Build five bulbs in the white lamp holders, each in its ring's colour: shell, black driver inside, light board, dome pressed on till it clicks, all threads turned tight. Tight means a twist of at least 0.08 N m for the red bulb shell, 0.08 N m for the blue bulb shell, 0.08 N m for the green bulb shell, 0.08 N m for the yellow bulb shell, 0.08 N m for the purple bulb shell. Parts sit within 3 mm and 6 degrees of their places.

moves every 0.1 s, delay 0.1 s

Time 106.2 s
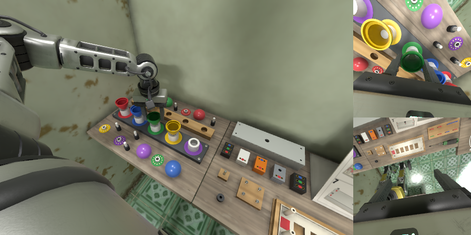C545 R595527237500600500583500445110e595486166 L478603351500600500402500518054e414525327 E533546

L499501500500559500500
L499501500500559500500e500498500
L499501500500559500500
L499501500500559500500
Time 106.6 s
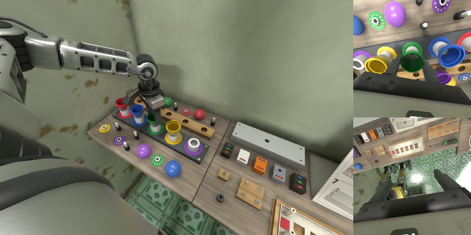C545 R595528237500600500583500445110e595486166 L478603351500600500452500588054e414525327 E533546

L499501500500560500500
L499501500500560500500e501497500
L499501500500559500500
L499501500500559500500
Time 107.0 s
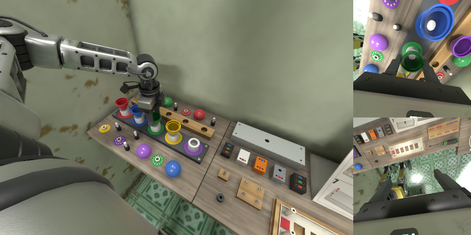C545 R595527237500600500583500445110e595486166 L478603351500600500539500592054e414524327 E533546

L499501500500560500500
L499501500500560500500
L499501500500559500500e500498500
L499501500500559500500
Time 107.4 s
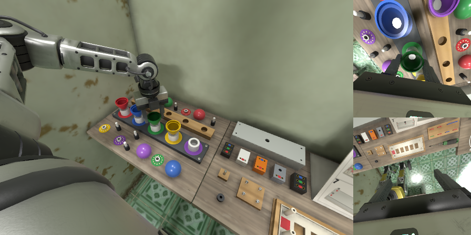C545 R595527237500600500583500445110e595486166 L478603351500600500596500527054e414525327 E533546

L499500500500559500500
L499500500500560500500
L499500500499557500500e500499500
L499500500500536500500
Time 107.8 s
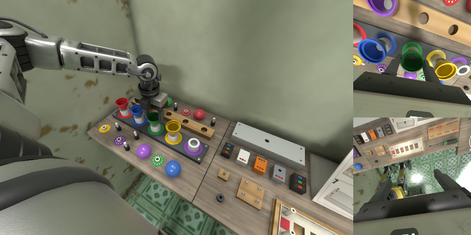C545 R595528237500600500583500445110e595486166 L478603351500600500583500444056e414525327 E533546

L500500501500514500500
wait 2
L500500501500501500510
L500500501500501500509
hold
